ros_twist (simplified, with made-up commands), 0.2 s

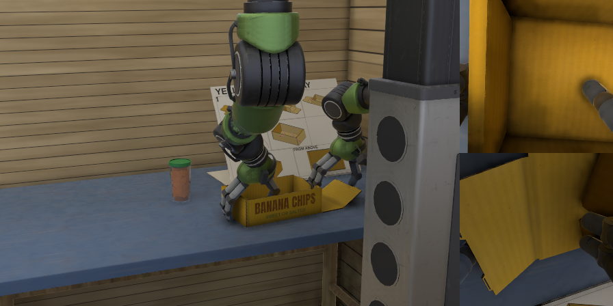R 461 -146 811, 15 29 -94, -8 96 28, 84, tips 0 -53 145, 12 48 146, -12 48 146. L 435 95 800, 34 4 -94, 7 -100 -1, 86, tips 0 52 146, 12 -51 147, -12 -52 147. Base. Camera -761 614 1263, 90 -36 -24, -37 -93 -1

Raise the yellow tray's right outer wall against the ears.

right_twist: {linear: {x: -0.003, y: 0.061, z: 0.035}, angular: {x: -0.51, y: -0.02, z: 0.00}}
right_gripper: {position: 0.080}
right_thumb: {thumb_x: 0.000, thumb_y: 0.005, thumb_z: 0.001}
right_index: {index_x: 0.000, index_y: 0.000, index_z: 0.000}
right_middle: {middle_x: 0.000, middle_y: 0.000, middle_z: 0.000}
left_twist: {linear: {x: 0.000, y: 0.000, z: 0.000}, angular: {x: 0.00, y: 0.00, z: 0.00}}
left_gripper: {position: 0.090}
left_thumb: {thumb_x: 0.000, thumb_y: 0.000, thumb_z: 0.000}
left_index: {index_x: 0.000, index_y: 0.000, index_z: 0.000}
left_middle: {middle_x: 0.000, middle_y: 0.000, middle_z: 0.000}
cmd_vel: {linear: {x: 0.000, y: 0.000}, angular: {z: 0.00}}
